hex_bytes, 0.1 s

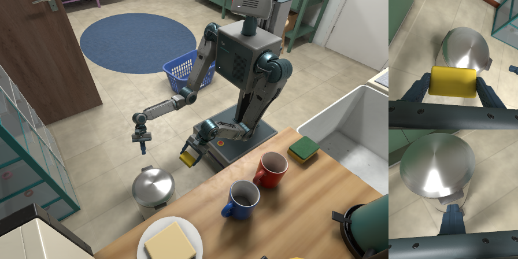R -306 1100 799, 8 79 -61, -99 0 -13, 0. L -28 958 662, -50 83 -25, -73 -24 64, 79. Camera 1548, 0 74 67, 100 0 0

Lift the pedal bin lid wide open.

7C0804855800800800FFF7CD7E48598008008005ED
